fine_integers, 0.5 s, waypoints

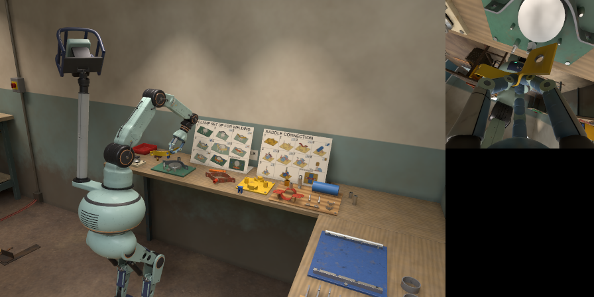R 381 -47 984, -59 21 -78, -32 -95 -2, 0, tips 0 -11 146, 5 3 146, -5 2 146. Base. Camera -1265 -1181 1685, 86 40 -32, 43 -90 3
38064,-4704,98390,-28159,4478,9824,0,0,-1057,14572,529,271,14556,-472,235,14558,0,0,0

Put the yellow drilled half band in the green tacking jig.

37761,-7294,94790,-22994,12879,8327,2419,0,1076,13207,-2052,-1220,12268,2246,-1313,12190,9,-5,0
